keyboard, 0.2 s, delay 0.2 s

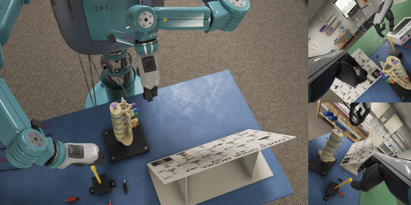R -165 877 292, 4 100 0, 99 -4 15, 20, tips 15 23 124, 15 71 126, 6 43 74. L -7 817 482, 1 100 -3, -28 4 96, 6, tips 16 -33 124, 16 -63 125, 7 -45 62. Base. Camera 1151, 1 87 48, 100 -1 0

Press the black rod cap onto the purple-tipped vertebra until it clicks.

L> a28 f4 s9 x6
